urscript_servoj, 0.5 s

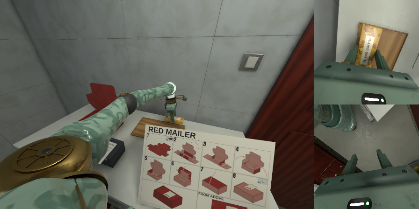R joints 132 67 -95 131 160 -125 19, 350 -274 1079, -1 0 -100, 100 1 -1, 58. L joints 88 49 -75 51 121 -99 -28, 619 441 890, 11 -18 -98, -86 -51 0, 50. Torso joints 271. Base. Head 50 30. Camera 153 69 1331, 56 66 -50, 76 -65 0
servoj([2.3052, 1.1757, -1.6596, 2.2896, 2.7838, -2.1829, 0.3328]) # right
rq_move(120) # right
servoj([1.5274, 0.8500, -1.3164, 0.8943, 2.1082, -1.7192, -0.4946]) # left
rq_move(140) # left
set_torso([0.271])
set_base([0.000, 0.000, 0.0000])
set_head([0.8674, 0.5206])

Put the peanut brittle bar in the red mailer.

servoj([2.3190, 1.1522, -1.6501, 2.3418, 2.7949, -2.1437, 0.3834]) # right
servoj([1.7531, 1.0598, -1.4136, 1.4762, 2.2413, -1.8653, 0.1247]) # left
rq_move(148) # left
set_base([0.000, 0.000, -0.0004])
